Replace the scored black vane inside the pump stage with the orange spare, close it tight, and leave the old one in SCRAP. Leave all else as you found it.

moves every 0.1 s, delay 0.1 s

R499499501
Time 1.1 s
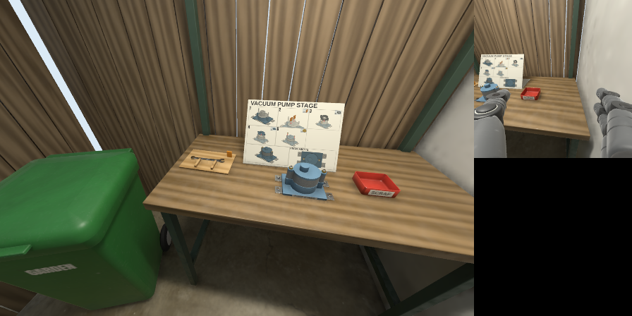C535 R671551278504525597600508494152t500408677i515590678m485590678e635583104 E517535

B499505499
B498516497
B496530495
B494543492
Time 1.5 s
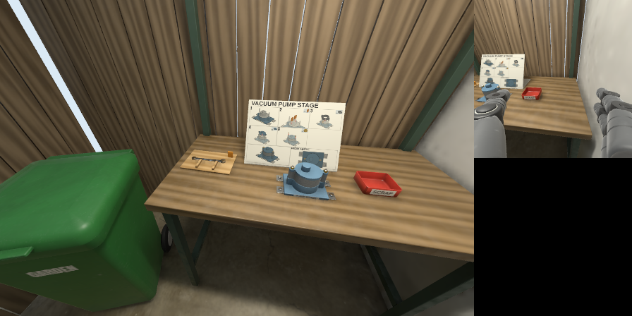C534 R670551278503525597599508494152t500408677i515590678m485590678e634583105 E517535

B493551490
B492554490
B492552491
B494545492
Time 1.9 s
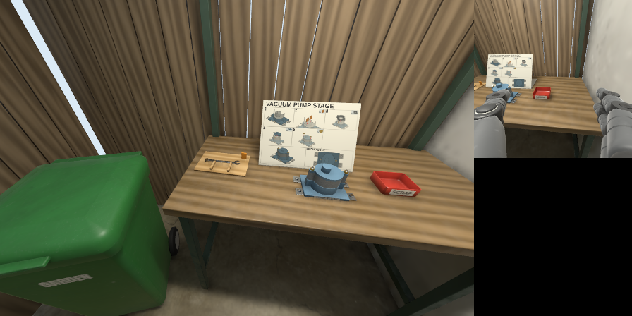C535 R671550278504525597600508494152t500408677i515590678m485590678e636584104 E517535

B495535493
B497521496
hold
hold
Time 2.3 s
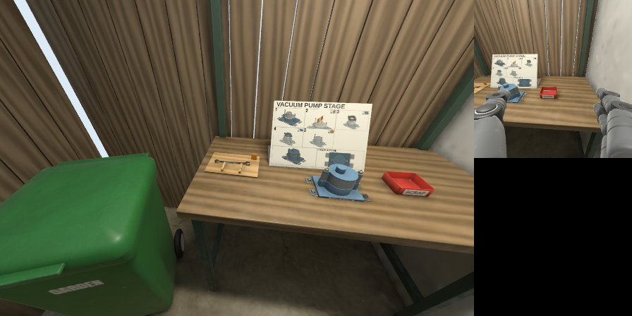C535 R672551278504525597599508494152t500408677i515590678m485590678e636584104 E517535

hold
hold
hold
hold
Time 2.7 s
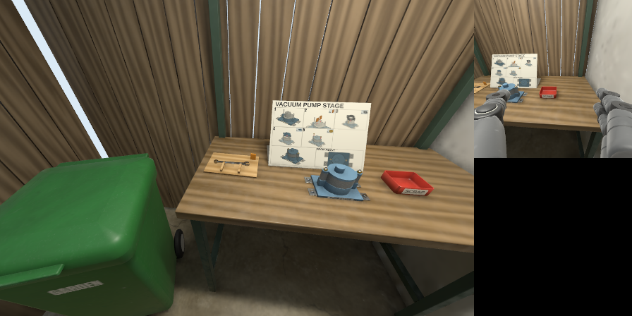C535 R671551278504525597600508494152t500408677i515590678m485590678e635584104 E517535

hold
E499500
E483502
E455506
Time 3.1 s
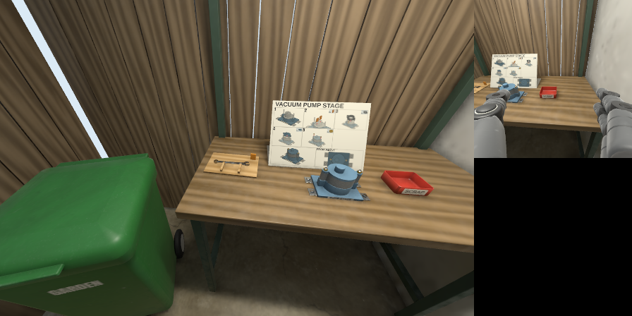C535 R671551281502525597600508496152t500408677i515590678m485590678e637583106 E516535

E424511
E404514
E404514
E426510
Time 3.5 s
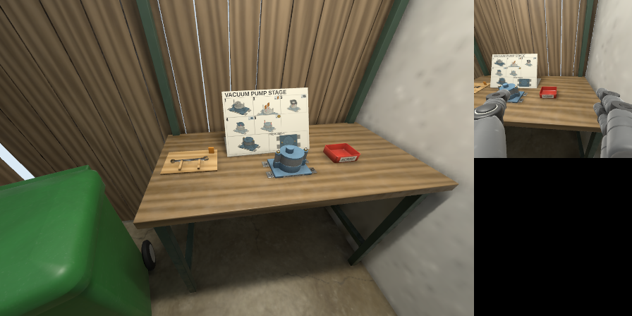C538 R641550338468525591595508531152t500408677i515590678m485590678e671582164 E496538

hold
hold
hold
hold
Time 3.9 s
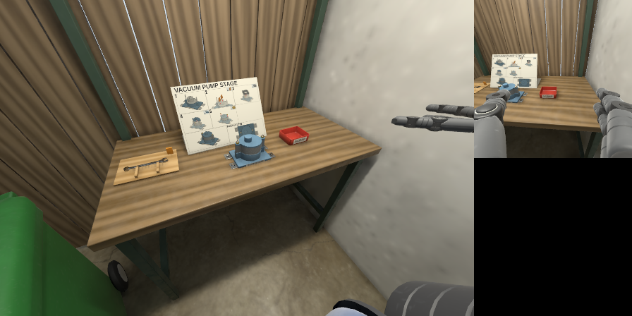C539 R624549358455525586589508545152t500408677i515590678m485590678e679582189 E487539

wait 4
R498499501
R497499502
R495500503499499500500
R494500505499498501500
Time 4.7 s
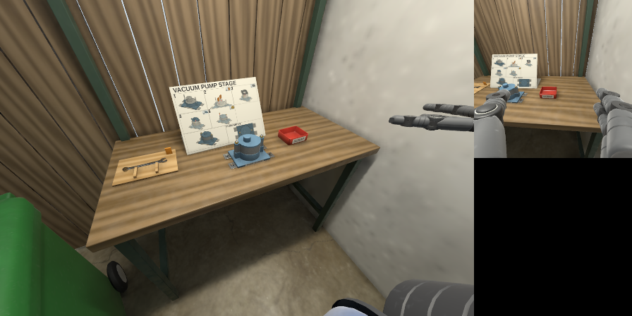C539 R623549359454525585589508545152t500408677i515590678m485590678e680581191 E487539

R493500506499498501500e503503509
R492500507498498501500e505503513
R491501509498497501500e506500514
R489501510498497501500e506499514
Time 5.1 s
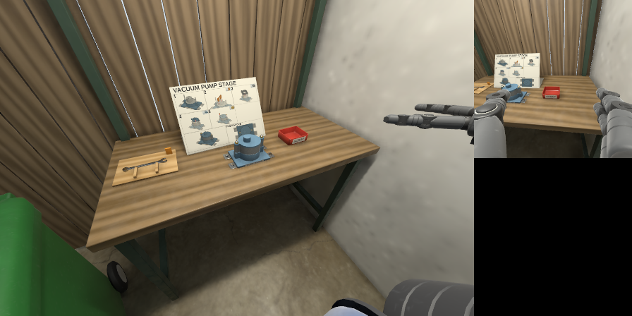C539 R620550362450526583587511548152t500408677i515590678m485590678e682581196 E487539

R487501511498497501500e507499519
R486501511497496501500e507499519
R485501512497496501500e507498521
R484502513497496501500e507497523
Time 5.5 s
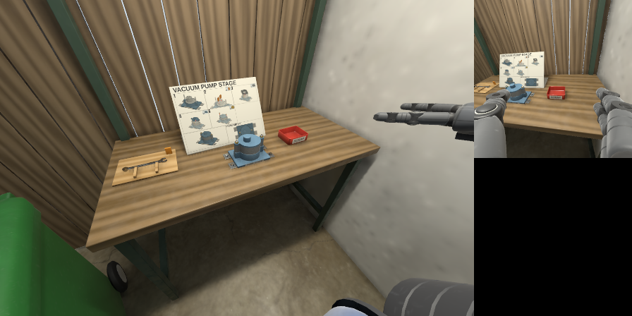C539 R614552367445528579584515553152t500408677i515590678m485590678e686581206 E487539

R482502514496496501500e508498526
R481501514496495501500e508496527
R479502514496495501500e508493528
R478502514495495501500e508492530
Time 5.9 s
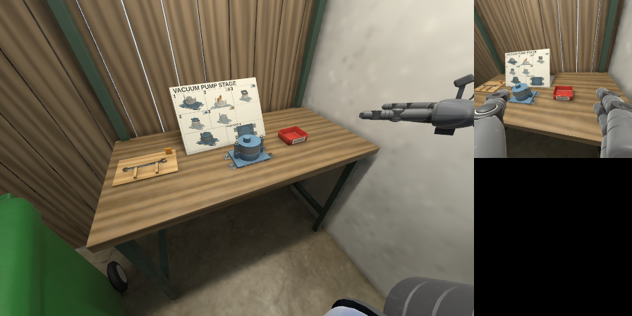C539 R606553373439532573579520558152t500408677i515590678m485590678e690578218 E487539

R477501515495495500500e507493532
R476501515495495500500e506491532
R475502514495494500500e505491533
R475503513495494500500e504491533
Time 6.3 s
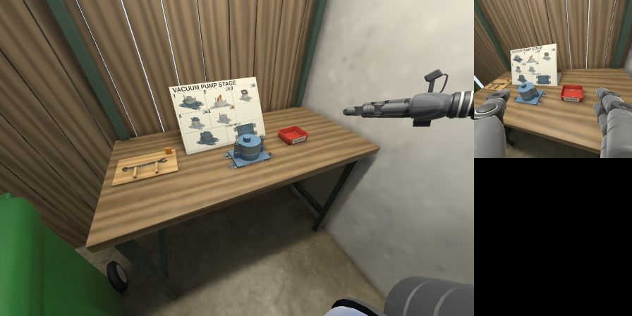C539 R595554379433537565574525562152t500408677i515590678m485590678e693573234 E487539

R474501513495495500500e503489534
R472501513494495499500e502489537
R472501512494494498500e501488538
R472502511494494498500e500486535
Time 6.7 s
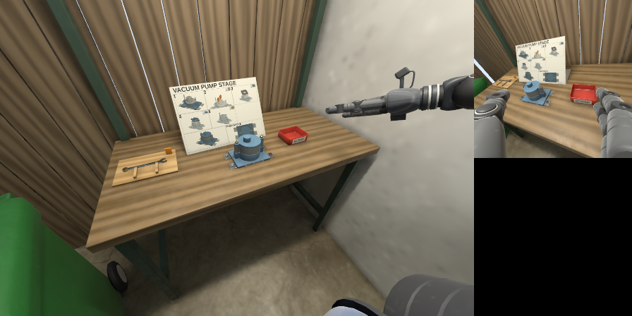C539 R584556385429543555569530566152t500408677i515590678m485590678e694568252 E487539

R472502510494495498500e499484534
R472501510494495498500e498482535
R472501509494495498500e496484534
R472501508494495497500e494483534
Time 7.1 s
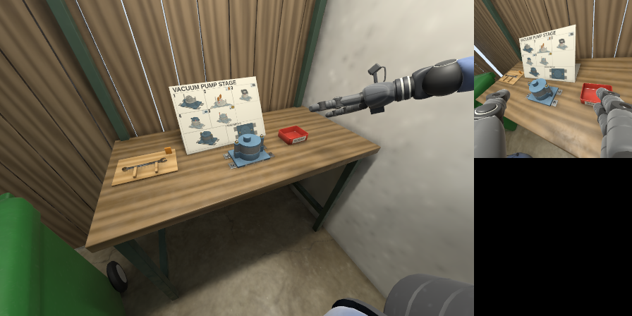C539 R571557390426550545564534568152t500408677i515590678m485590678e693560268 E487539

R472501507494496496500e494481535
R473502507494496496500
R474502506495496497500
R474502505495497496500
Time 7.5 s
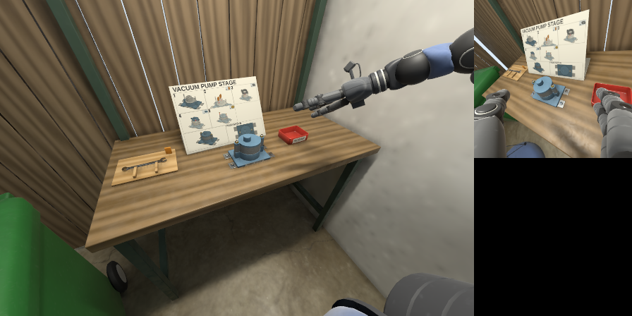C539 R560559393426558535562537569152t500408677i515590678m485590678e689550284 E487539

R475501504495497495500
R476501504495497496500e489479526
R477502503495497496500
R478500502495497495500
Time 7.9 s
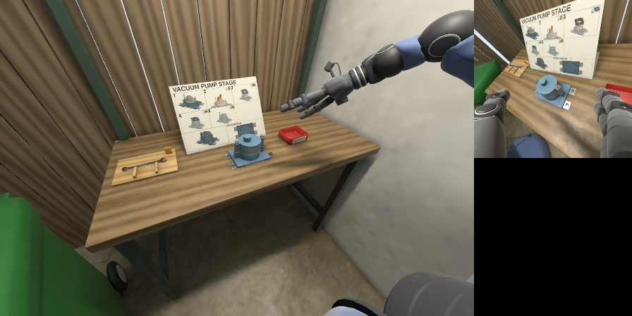C539 R550560395429565527561539569152t500408677i515590678m485590678e684541297 E487539

R479502503495498495500
R481501502496498495500e488481521
R482501501496498495500e488480519
R483500500497499495500e488483518
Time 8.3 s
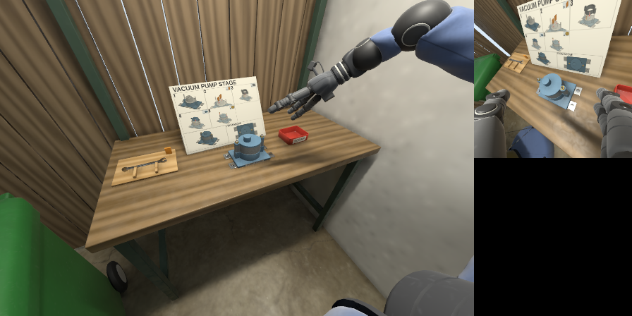C539 R542562396433572519562539568152t500408677i515590678m485590678e678531308 E487539

R484500500497499495500e489485517
R485500500497499496500e488484515
R487500500497499496500
R488500500498499496500
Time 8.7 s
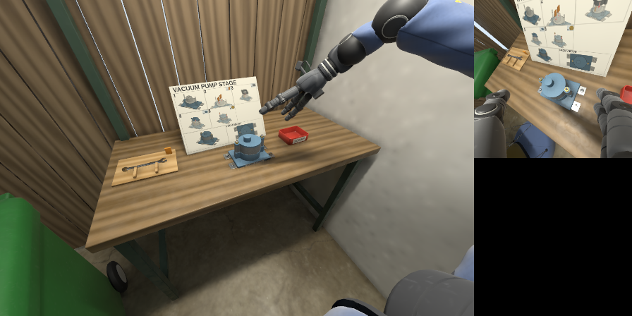C539 R536563396438577515563538567152t500408677i515590678m485590678e672524316 E487539

R489500500498499497500
R491500500498500497500
R492500499499500497500e493490506
R493500499499500497500
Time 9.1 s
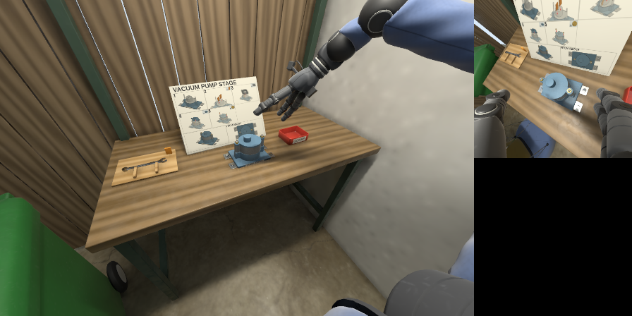C539 R532564397442580512565537567152t500408677i515590678m485590678e668519320 E487539

R494499499499500498500
R495499499499500499500
R496499499499500499500
hold
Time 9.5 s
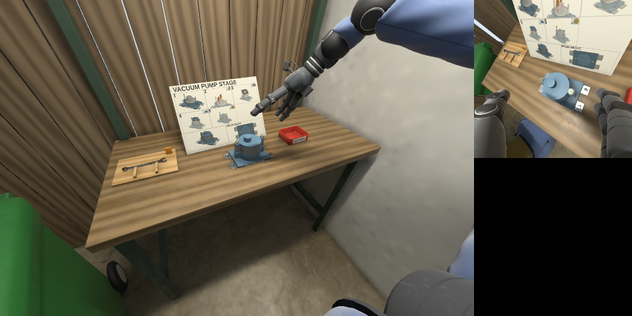C539 R530564397443582511566537566152t500408677i515590678m485590678e666516323 E487539

hold
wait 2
R499498498
R498497497
hold
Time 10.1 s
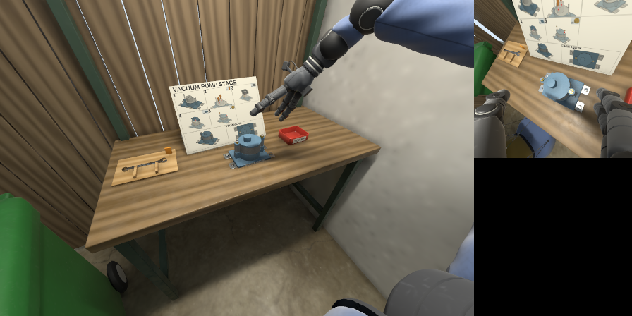C539 R530564397444582511566537566152t500408677i515590678m485590678e666516323 E487539

hold
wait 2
R498499499500500499500
R495499499500500498500
R493499500499500497500e493490505
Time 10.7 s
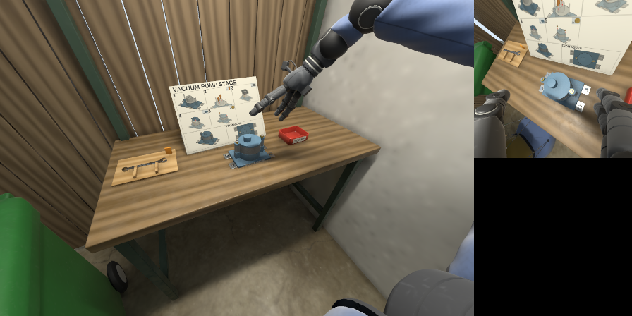C539 R529564397445583511566536566152t500408677i515590678m485590678e664515324 E487539

R491500500498500496500e490486507
R490501500498500495500e486484510
R489500501498500494500e483482512
R488500501497500493500e481480513
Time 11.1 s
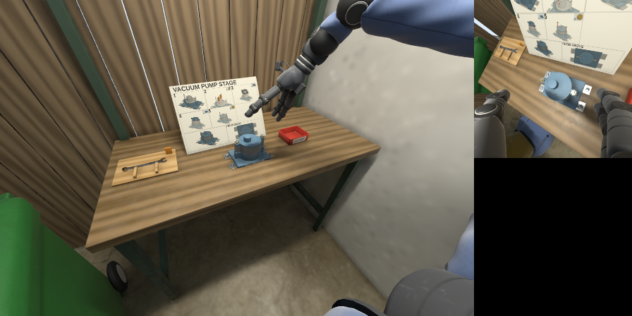C539 R525565397451587508569533565152t500408677i515590678m485590678e658507328 E487539

R487501500497501493500e478478513
R487500501498501492500e477476512
R488499501498501492500e474475512
R489500501498502492500e474475510
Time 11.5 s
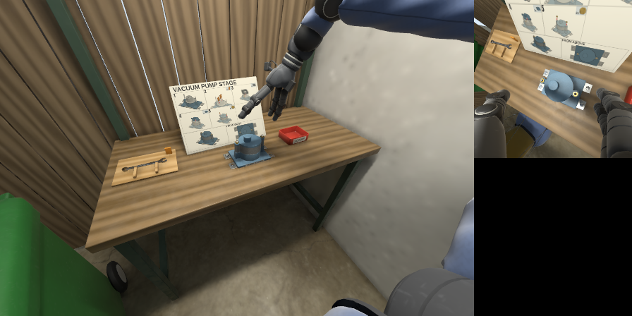C539 R521566398461592504573528562152t500408677i515590678m485590678e647495334 E487539

R489499501498502492500e474476509
R491498500499502492500e475478508
R492499500499502493500e477481507
R493498501499502494500e480484506
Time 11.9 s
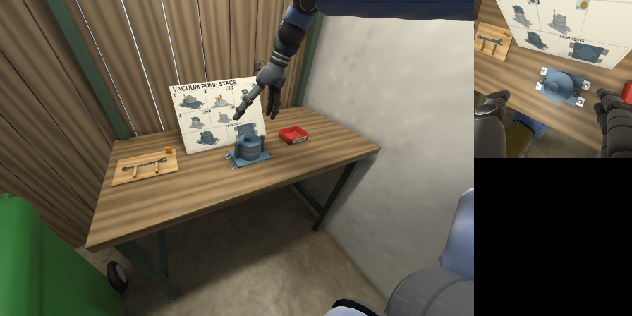C539 R517566399472596503578521559152t500408677i515590678m485590678e636485337 E487539

R495497501500501495500e483487504
R496498500500501496500e488491503
R497499498500501497500e492494502
hold
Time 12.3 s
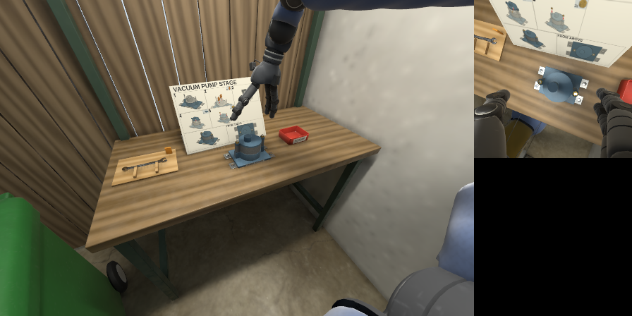C539 R516566399478597503580517558152t500408677i515590678m485590678e630480338 E487539

hold
hold
R497495500500502495500
R494491500501505490500
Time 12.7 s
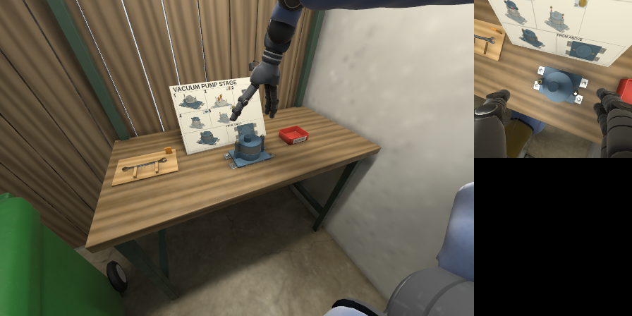C539 R516565400481598503581514556152t500408677i515590678m485590678e627478339 E487539

R490488500502507486500
R490487500502509483500
R491487501502510482500
R491487501502509482500e439469502
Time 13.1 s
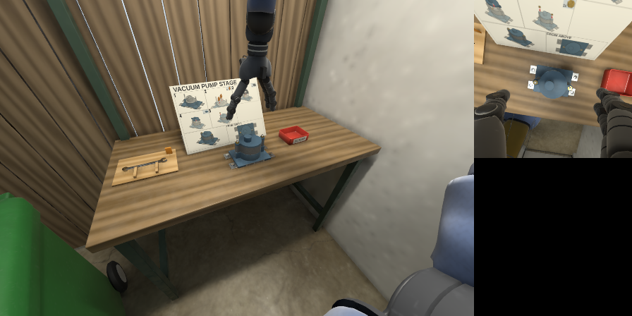C539 R513560401504600507589493545152t500408677i515590678m485590678e606464341 E487539

R492490500502507486500e445469495
R494492499503505489500e456473490
Re475485493
hold
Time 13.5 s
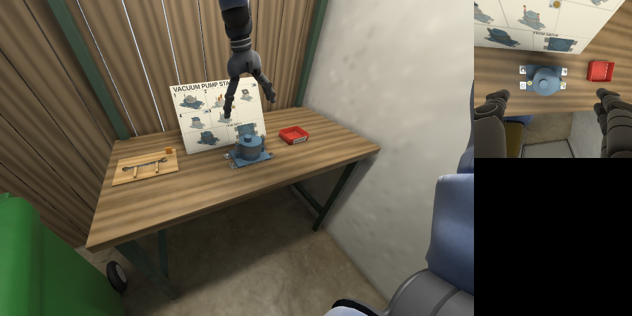C539 R512557401520597509590478538152t500408677i515590678m485590678e588453338 E487539

R500499500
hold
hold
hold
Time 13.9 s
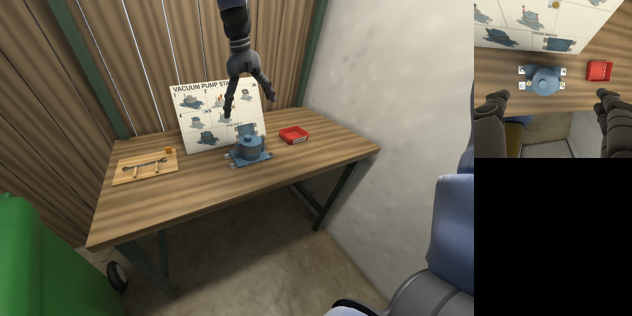C539 R512557401520597509590478538152t500408677i515590678m485590678e587453338 E487539

hold
hold
R499499498
hold
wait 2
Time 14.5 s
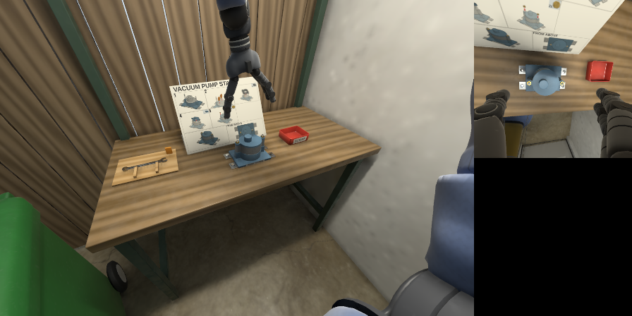C539 R512557401520597509590478538152t500408677i515590678m485590678e587453338 E487539

R499507499e495498500
R499516500e491494497
R499524500e491497500
R499529500500500500500e496507509
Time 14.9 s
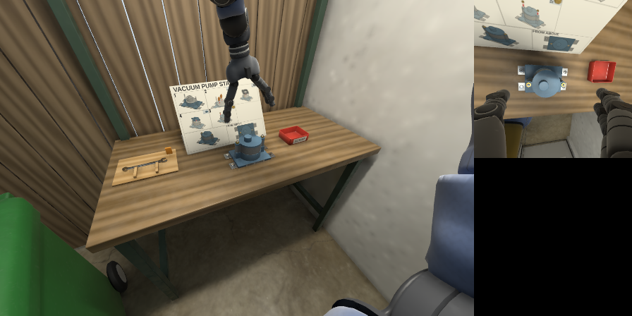C539 R512564402521597509590477538152t500408677i515590678m485590678e584451337 E487539

R499531500e500514515
R500528500
R500521499
R499513499
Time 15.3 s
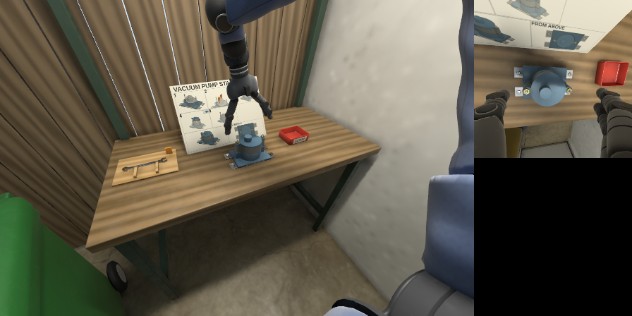C539 R512577402521597509590477538152t500408677i515590678m485590678e584456342 E487539

R498505498
R499501498
hold
hold
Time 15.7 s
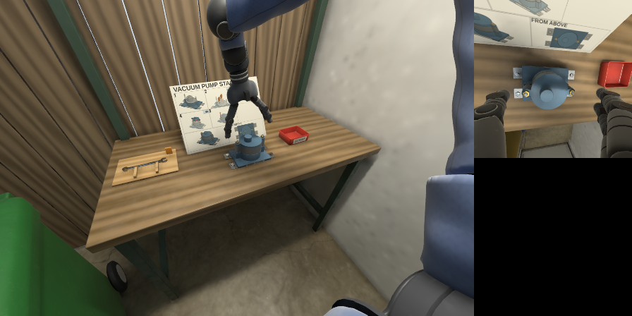C539 R512579402521597509590477538152t500408677i515590678m485590678e584457343 E487539

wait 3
R500499500
hold
hold
R499498499
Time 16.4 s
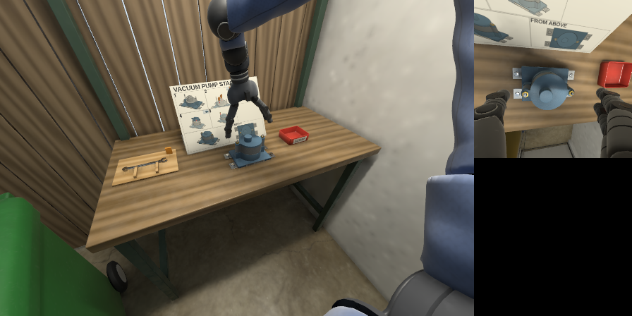C539 R512579402521597509590478538152t500408677i515590678m485590678e585457343 E487539

hold
R507504505500501500500
R522513516
R526517515
R516512502
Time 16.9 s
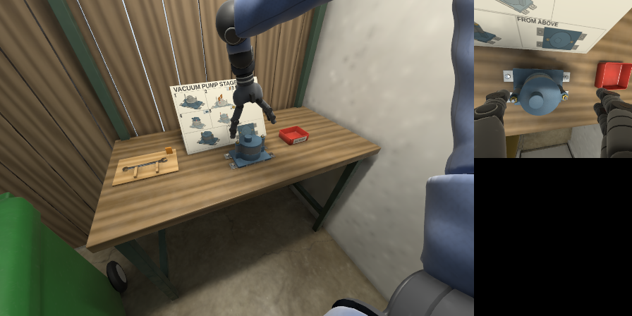C539 R519584407521598508590478537152t500408677i515590678m485590678e589461345 E487539

R503505491
R494500489
R493500488
R496500486e497498499
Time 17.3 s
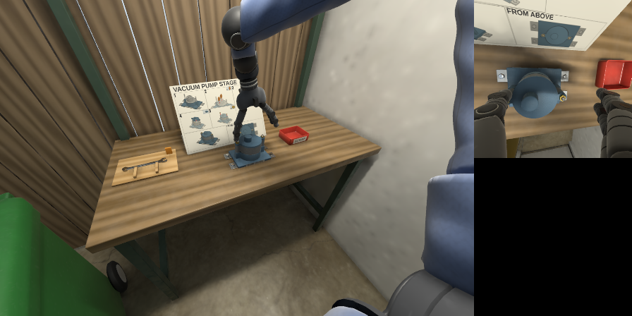C539 R519585405520598509591478535152t500410677i515590678m485590678e591461345 E487539

R501501485t500497499
R506501486
R509500490
R510499496t500505502
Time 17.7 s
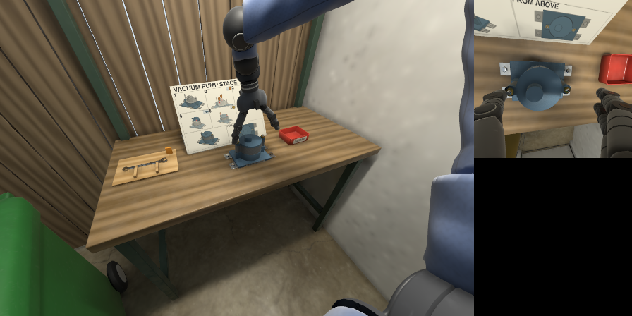C539 R521585400520598509591479536152t500403675i515590678m485590678e594460343 E487539

R508497496
R506495492t500507503
R497491495t500506503
R484486506t500502501
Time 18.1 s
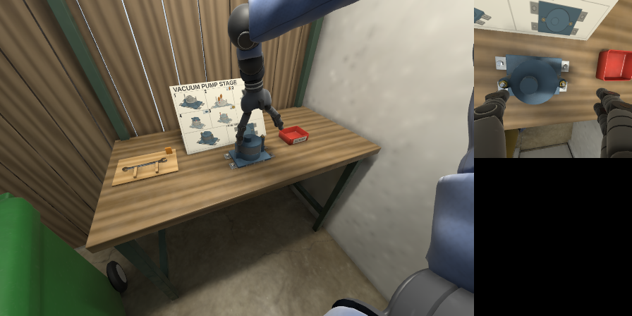C539 R523584398520598509590478537152t500409677i515590678m485590678e595459341 E487539

R482491518t500499500
R494503526t500498499
R505510520
R507508503e502504503
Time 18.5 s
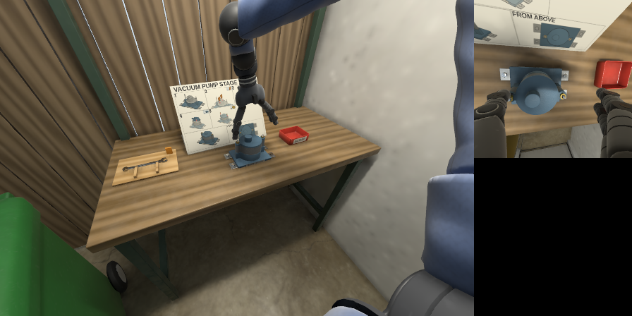C539 R520584407521597508590478537152t500408677i515590678m485590678e590461345 E487539

R502504491e502501500
R495500489
R494500489
R496501486
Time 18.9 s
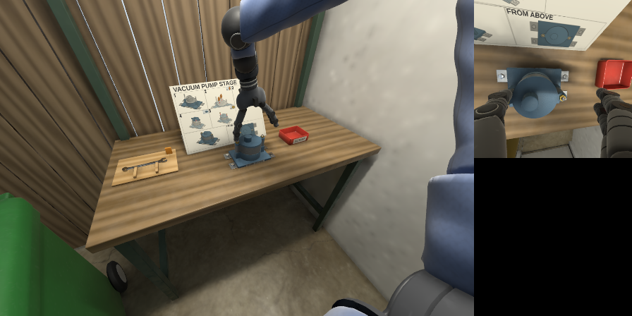C539 R519585405520598509591478535152t500410677i515590678m485590678e590460344 E487539

R501500484t500497499
R506500486
R509500490
R510500496t500505502
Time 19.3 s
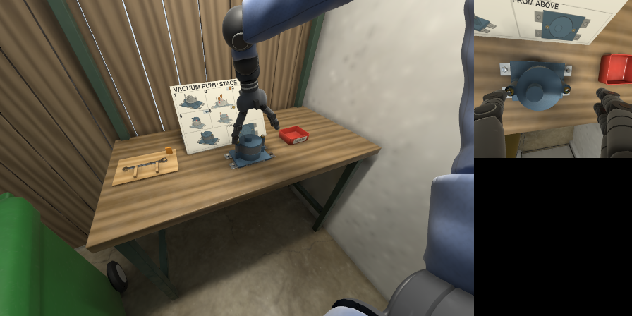C539 R521585400520598509591478536152t500403674i515590678m485590678e594460343 E487539

R509498496t500506503
R507495492t500508503
R497491495t500507503
R483486506t500502501
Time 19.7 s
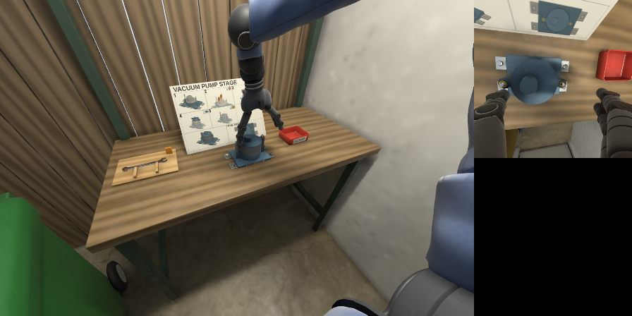C539 R523584398520598509590478537152t500410677i515590678m485590678e595459342 E487539

R482490518t500499500
R494503526t500498499e484505510
R505510519e495507509
R507508503e504506505
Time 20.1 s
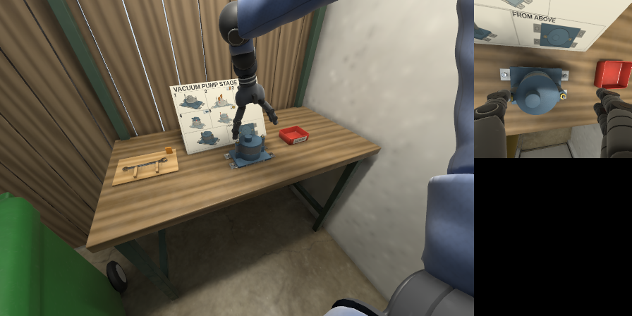C539 R520584407521597508590478537152t500409677i515590678m485590678e589460345 E487539

R503504492
R496501490
R494500489
R496501486t500497499
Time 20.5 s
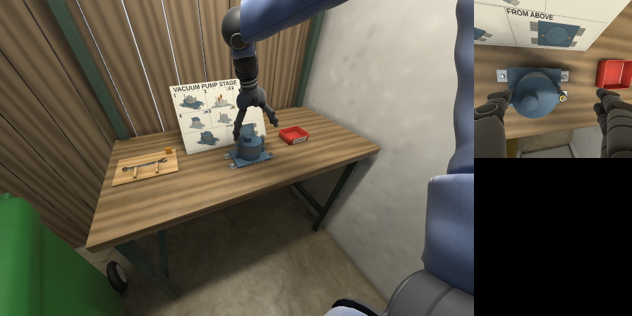C539 R519585405520598509591478535152t500411677i515590678m485590678e590460344 E487539

R501501484t500496499
R506500486
R509500490t500503501
R510499495t500505502
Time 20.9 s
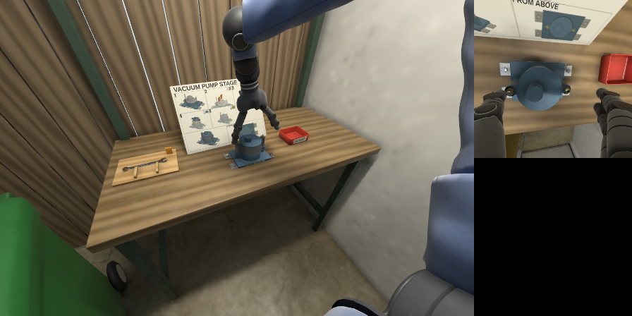C539 R521585400520598509591478536152t500402674i515590678m485590678e594460343 E487539

R509497496t500507503
R507495492t500508504
R497491495t500507503
R483486507t500502501
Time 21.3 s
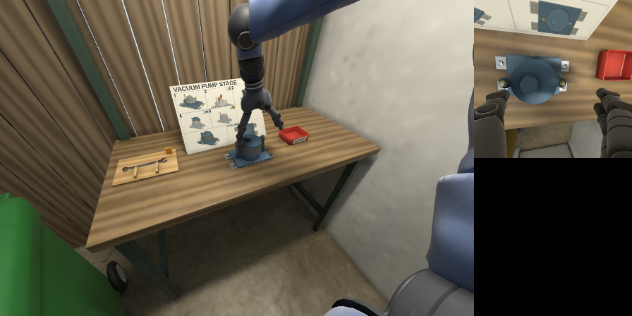C539 R523583398520598509590478537152t500410678i515590678m485590678e595459341 E487539

R482491518t500499499
R494504525t500498499e484506510
R505510520t500498499e495508509
R507508504
